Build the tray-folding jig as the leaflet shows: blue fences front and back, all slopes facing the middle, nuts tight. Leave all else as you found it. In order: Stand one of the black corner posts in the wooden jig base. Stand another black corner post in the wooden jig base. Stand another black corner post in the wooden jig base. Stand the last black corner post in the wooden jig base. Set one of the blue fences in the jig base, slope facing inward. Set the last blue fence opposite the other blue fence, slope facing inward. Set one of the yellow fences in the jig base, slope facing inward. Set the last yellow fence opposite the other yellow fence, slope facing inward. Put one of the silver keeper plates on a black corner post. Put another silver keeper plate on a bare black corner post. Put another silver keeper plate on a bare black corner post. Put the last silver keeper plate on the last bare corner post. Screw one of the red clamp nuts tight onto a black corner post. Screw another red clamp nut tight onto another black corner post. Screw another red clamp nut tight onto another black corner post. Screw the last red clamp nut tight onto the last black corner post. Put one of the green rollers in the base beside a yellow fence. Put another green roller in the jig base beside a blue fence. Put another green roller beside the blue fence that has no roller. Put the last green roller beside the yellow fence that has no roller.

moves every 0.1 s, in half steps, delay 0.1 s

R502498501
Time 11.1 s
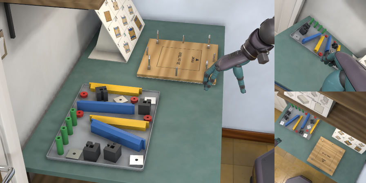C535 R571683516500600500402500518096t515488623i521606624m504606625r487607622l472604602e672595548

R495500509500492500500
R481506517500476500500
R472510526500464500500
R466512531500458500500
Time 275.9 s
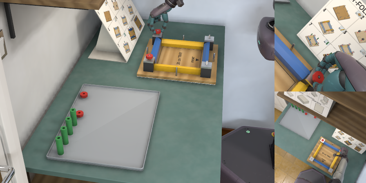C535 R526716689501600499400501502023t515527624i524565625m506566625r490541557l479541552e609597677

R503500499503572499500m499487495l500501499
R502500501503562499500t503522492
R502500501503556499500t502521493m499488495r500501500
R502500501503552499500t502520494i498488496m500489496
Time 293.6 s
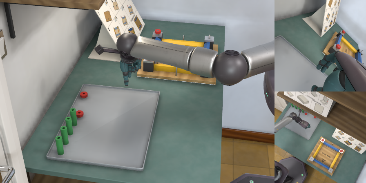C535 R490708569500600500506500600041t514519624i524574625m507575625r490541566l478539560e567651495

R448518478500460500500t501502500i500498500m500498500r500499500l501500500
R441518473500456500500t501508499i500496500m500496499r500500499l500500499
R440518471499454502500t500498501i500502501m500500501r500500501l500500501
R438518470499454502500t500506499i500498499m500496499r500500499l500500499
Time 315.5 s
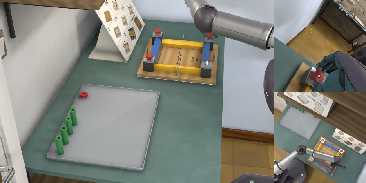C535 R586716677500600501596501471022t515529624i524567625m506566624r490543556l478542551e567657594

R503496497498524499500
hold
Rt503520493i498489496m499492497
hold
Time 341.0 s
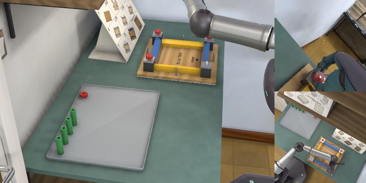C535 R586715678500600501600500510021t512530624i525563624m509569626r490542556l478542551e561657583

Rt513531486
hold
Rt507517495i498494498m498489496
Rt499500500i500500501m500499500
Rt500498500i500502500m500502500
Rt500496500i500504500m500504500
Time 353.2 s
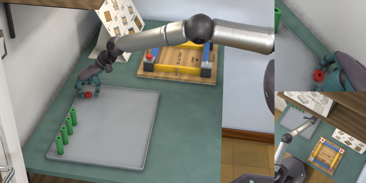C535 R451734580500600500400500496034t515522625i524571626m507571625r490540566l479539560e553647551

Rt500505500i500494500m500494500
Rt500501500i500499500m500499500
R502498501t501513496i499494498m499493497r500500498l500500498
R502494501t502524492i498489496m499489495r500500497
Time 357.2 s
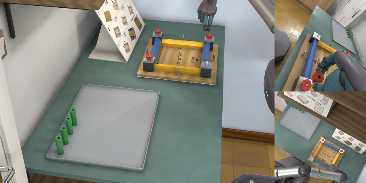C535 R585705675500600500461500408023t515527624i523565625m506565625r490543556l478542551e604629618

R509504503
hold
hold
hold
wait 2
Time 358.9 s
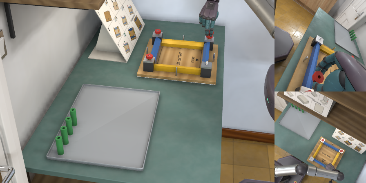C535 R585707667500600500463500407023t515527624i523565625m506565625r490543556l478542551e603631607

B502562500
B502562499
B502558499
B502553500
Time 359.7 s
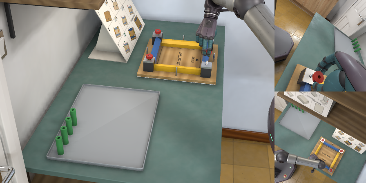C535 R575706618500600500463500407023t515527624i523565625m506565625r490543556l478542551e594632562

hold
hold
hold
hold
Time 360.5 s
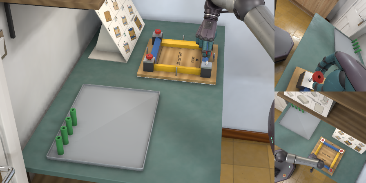C535 R575706616500600500463500407023t515527624i523565625m506565625r490543556l478542551e593632560

R500520494
R500520494t500515496i499494498
hold
hold
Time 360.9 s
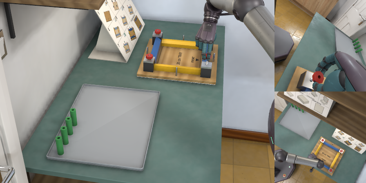C535 R575709616500600500462500407023t515527624i523565625m506565625r490543556l478542551e593632560

R501498496t501516495i499493498
Rt501517495
hold
R501500498t501519494i499492497m499490496
R503504499t501520494i499491498
R503512499501498503500t501521494
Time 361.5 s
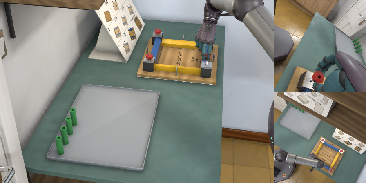C535 R575709616500600500463500407023t514527624i523565625m506565625r490543556l478542551e593632560

R503518499t502522493i499490497m500489495
R503522499t502521493
R503526499500500500500t502520494i499491497m500489496
R503522499
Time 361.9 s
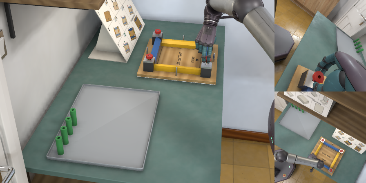C535 R575713616499600500463500407023t514527624i524565625m506565625r490543556l478542551e593634560

R501514496
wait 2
R501500498
hold
R501500498500504500500
R501500498500526500500t501519494i499492498m500490496
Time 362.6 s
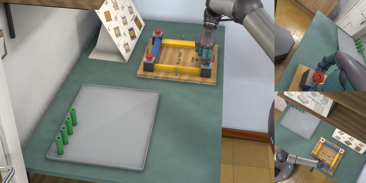C535 R575715616500600500463500407023t515527624i524565625m506565625r490543556l478542551e593635561

R501500498500554500500
R503500499500588500500e511440481
R503500499500612500500
R503498499500626500500
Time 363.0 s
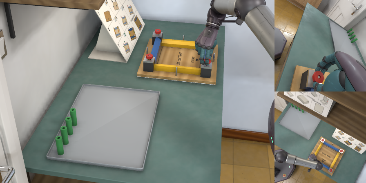C535 R575715616500600500441500419023t514527624i524565625m507565625r490543556l478542551e594630560

R501498498500632500500t502520494i498492498e499408449
R501498496500634500500
R501498496500636500500
R501498496502636501500e474424428
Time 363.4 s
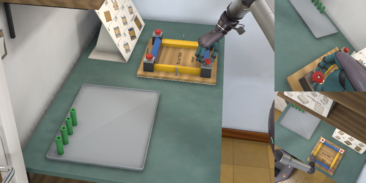C535 R575715616500600500402500481023t514527624i524565625m507565625r490543556l478542551e595615552

R501498496500634500500
R501498496500634500500
R501498496500632500500
R501498496501616498500t504520494
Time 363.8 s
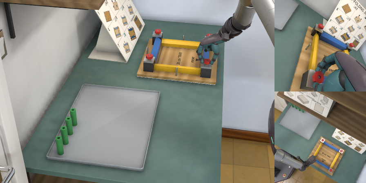C535 R575715616499600499418500557023t514527624i524565625m507565625r490543556l478542551e590604540

R501498496501600498500
R501500496501586498500e442504448
R501500496501576498500e416526443
R501502498501568498500t503518495
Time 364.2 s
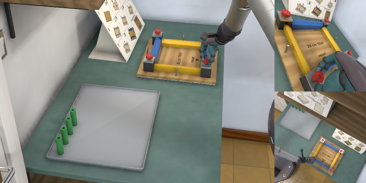C535 R575715616499600499468500595023t515528624i524566625m507566625r490543556l478542551e583600530

R499502497501566498500
R499500497501566498500
R499500497501572498500
R499498497501580498500
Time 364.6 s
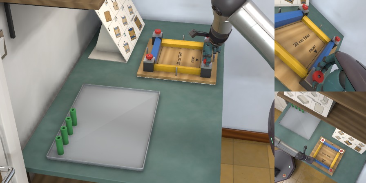C535 R575716616499600500508500600023t516528624i524566625m507566625r490543556l478542551e562612518

R499498497499590497500e402688441
R498498499499600497500
R498500499499610497500
R499500497499622497500
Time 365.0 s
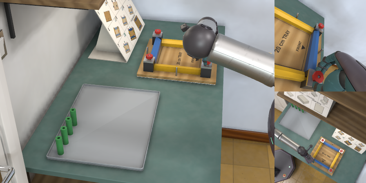C535 R575715616499600500555501584023t516527624i524566625m507566625r490543556l478542551e545640508

R501500498499630497500e517584574
R501500498498634499500
R501500498498636499500e555534623
R501500498498636499500
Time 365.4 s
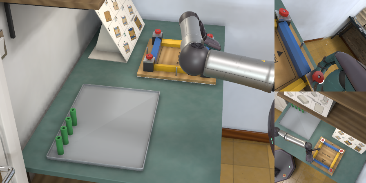C535 R575715616499600501597501526023t516528624i524566625m507566625r490543556l478542551e546656517

R501498498498628499500t501518495
R503498499497590501500
R503498499497548501500
hold
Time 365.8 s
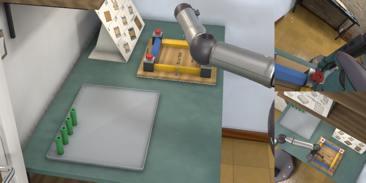C535 R575716616501600501590500456023t515527624i524565625m507566625r490543556l478542551e557658537

hold
Rt502518495m499490497
hold
R499496497t501509498i499496499m500495499
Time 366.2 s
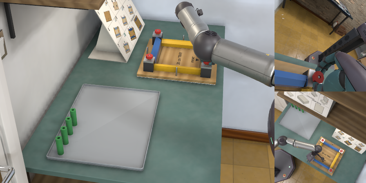C535 R575715616500600500586500449023t515527624i524565625m507566625r490543556l478542551e559657540

R499494497t500501500i500499500m501500500
R499494497500486500500t500498500i500502500m500502500
R499494497500462500500t500496500i500504500m500504499e471504462
R499496497500432500500t500494499i500507499m500507499r500499502l500499501
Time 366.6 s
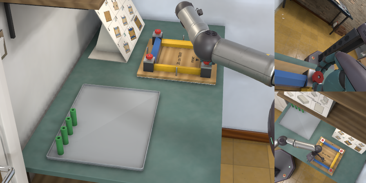C535 R575715616500600500587500451026t515526625i524567626m507567626r490543556l478542551e559657539

R501496496502404501500t500495500i500507500m500507500r500499504l501498505e435504401
R501496496502384501500i500504500m499504500l500499503
R504496495503372499500m499500500r500499506l501498504e438490375
R504496495501368498500l501498503
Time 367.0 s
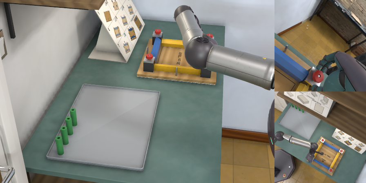C535 R574715616499600500599501488038t515520624i524574625m507574625r490541559l478540554e549657525

R506496496503368497500i500499500r500499505l501498503
R505498498503372499500t500501500r500500502l500500502e489412433
R505498498503382497500r500500502
R505498498503392497500l500500501
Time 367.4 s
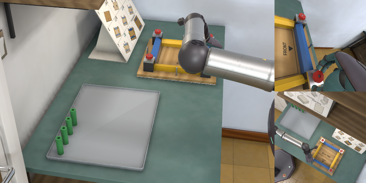C535 R574715615498600499574502567038t515520624i524573625m506573625r490540565l479538558e543648509

R505498498504404499500l500500502
R505498498504416501500e593334556
R504498499502426501500
R503498499503434499500
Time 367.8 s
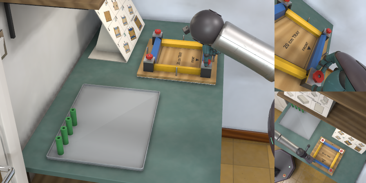C535 R575715615499600499524501597038t515520624i524573625m506573625r490540566l478539560e553623512

R503496499503440499500
R503494499503442499500
R503492499501442498500
R500494500500436500500
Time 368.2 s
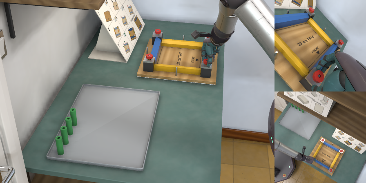C535 R575715615499600500488500599038t515520624i524573625m506573625r490540566l478539560e574603525

R500496500502424501500
R502496501502410501500
R502498501502392501500
R502498501502378501500e540536567
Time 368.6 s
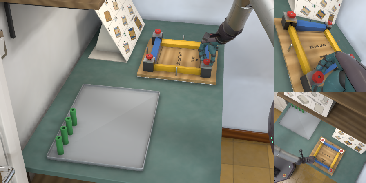C535 R575715615500600500449500586038t515520624i524573625m506573625r490540566l478539560e587599533

R504500499500370500500
R505500498500368500500
R506500496498368499500
R506500496498368499500e520580570
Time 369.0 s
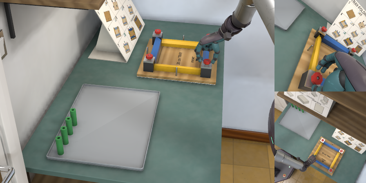C535 R574714616500600501405500530038t515520624i524573625m506573625r490540566l478539560e593606544

R505502498498366499500
R505502498498366499500
R505502498498368499500e493600551
R503500497499378497500
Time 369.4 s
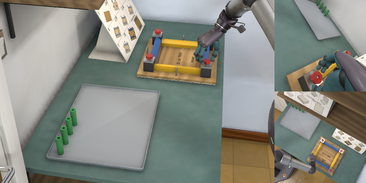C535 R575715616499600501411500455038t515520624i524573625m506573625r490540566l478539560e596620555

R501500496501416498500
hold
R503498497500486500500
hold
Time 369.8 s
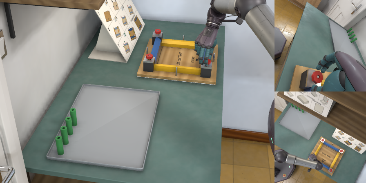C535 R575715616500600501448500415038t515520624i524573625m506573625r490540566l478539560e594631560

hold
Rt500501500i500499500
R501500498t500505500i500495500m500496500
R501502498500502500500
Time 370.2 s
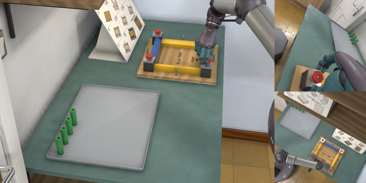C535 R575715616500600500449500414037t515521624i524573625m506573625r490540566l478539560e594631560

Rt500505500i500495500m500496500
R501502498500504500500t500505500i500495500m500496500
Rm500496500
R503500497500506500500t500499500i499500500m500496500
